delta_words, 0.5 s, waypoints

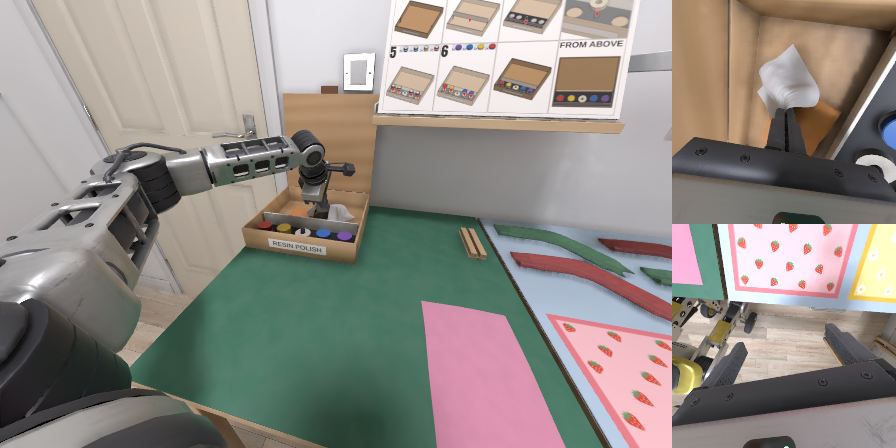R 444 201 -40, 0 100 0, 100 0 6, 110. L -36 298 591, 12 86 49, -21 51 -84, 2. Base. Head 34 32. Camera 368, 0 53 85, 100 0 0

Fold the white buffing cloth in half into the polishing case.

R down 1 tipaway 0 close 1 L right 2 up 12 away 2 tipnear 3 ccw 1 close 1 B500500500 E500500
